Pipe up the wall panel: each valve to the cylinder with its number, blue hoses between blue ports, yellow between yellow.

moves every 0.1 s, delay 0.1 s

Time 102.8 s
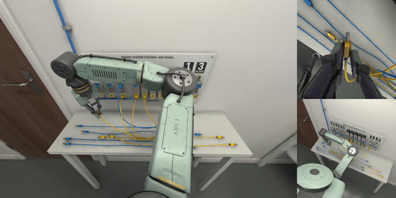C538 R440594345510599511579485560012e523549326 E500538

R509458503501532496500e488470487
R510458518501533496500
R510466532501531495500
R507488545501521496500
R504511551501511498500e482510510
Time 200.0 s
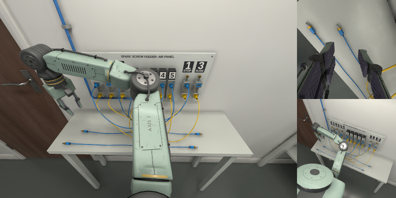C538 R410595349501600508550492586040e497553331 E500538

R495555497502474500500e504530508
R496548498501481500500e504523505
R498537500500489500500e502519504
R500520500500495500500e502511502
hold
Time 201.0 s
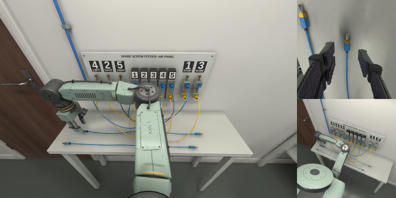C538 R408623347498599510510490599040e499567335 E500538

R509523503
R506523503
R503519501
R501514501
R500509501e500500500
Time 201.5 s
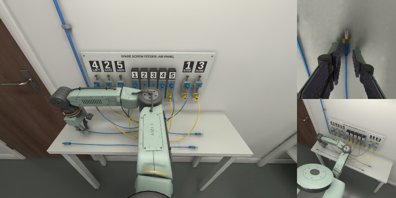C538 R411633348498599510510490599021e502573335 E500538

R500506501e500499500
hold
hold
R500502500500500500480
hold
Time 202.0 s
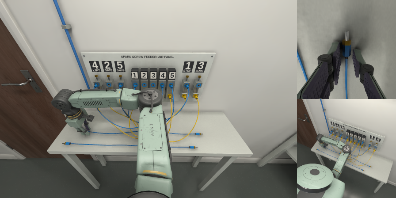C538 R411635349499599510510490599021e502573335 E500538

hold
R500502501
hold
hold
hold
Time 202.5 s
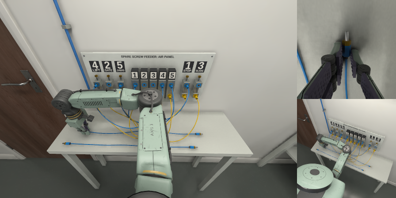C538 R411635348498599510510490599013e502573335 E500538

hold
hold
hold
R504489497500502500500
R510475494500505500500
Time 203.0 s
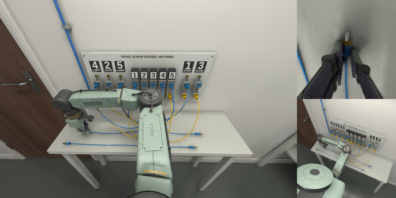C538 R411635348498599510510490599012e502573335 E500538

R520460488500509500500
R530454483499514500500e526475494
R538452480498518500500e533471491
R543453479498520500500e537472488
R546455481498522500500e540474485
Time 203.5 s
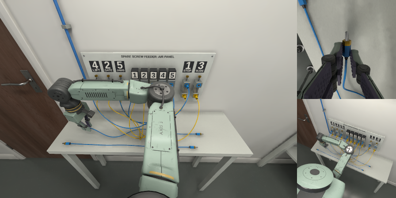C538 R422617342499599510529490595012e513564333 E500538

R548457483497524500500e540478483
R551458488497526500500e542478479
R553460494497526500500e544480476
R554463502498526501500e544484473
R557465508498527501500e544487471
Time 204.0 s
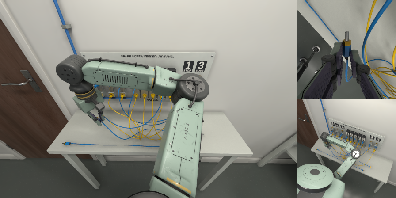C538 R447595335501600507565494576012e534552323 E500538

R559469515498527501500e542490469
R558472520498526501500
R558476525499525501500
R556479528499523501500
R555482532499522501500e520495478
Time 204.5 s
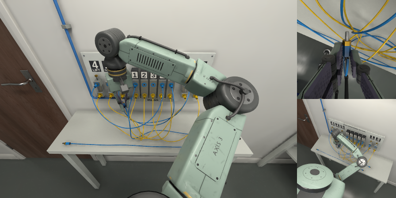C538 R476579343501600504592498539012e555548308 E500538

R555484535500521500500
R548490536501518500500
R541495537501515500500
R528501534500509500500
R515505527
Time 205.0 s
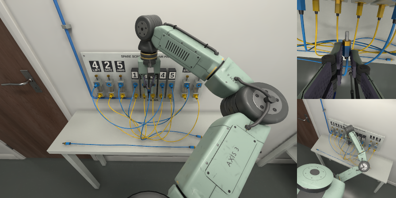C538 R502573360500600502600500505012e562548301 E500538

R506505516501501499500
R501502507
hold
hold
hold
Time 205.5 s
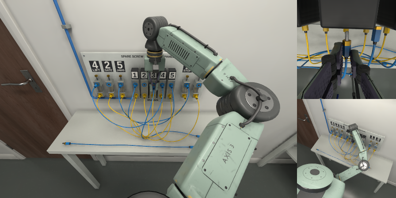C538 R506574368500600503600500502012e561549303 E500538

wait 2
R500502503e499498500
R500504506e498499502
R500505508e497501504
R500504508e497502504
R500502510e496501504
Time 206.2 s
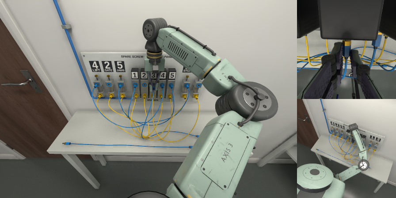C538 R506575370500600503600500502012e560549304 E500538

R500500512501499500500
R500501515502499500500
R501501517503499500500
R501501516
R500501514
